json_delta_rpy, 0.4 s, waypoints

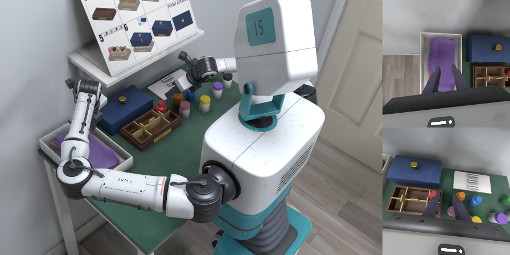R 543 -225 124, 59 -4 -81, -7 -100 0, 41. L 602 150 142, 30 -12 -95, 10 -98 15, 37. Base. Camera -263 754 1194, 41 -58 -70, -76 -64 8

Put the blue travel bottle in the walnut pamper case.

{"right": {"position": {"x": -1.1, "y": -127.8, "z": -12.4}, "rotation": {"roll": -0.2, "pitch": 0.3, "yaw": -3.2}, "grip": 0.34}, "left": {"position": {"x": 0.0, "y": 0.0, "z": -0.1}}}
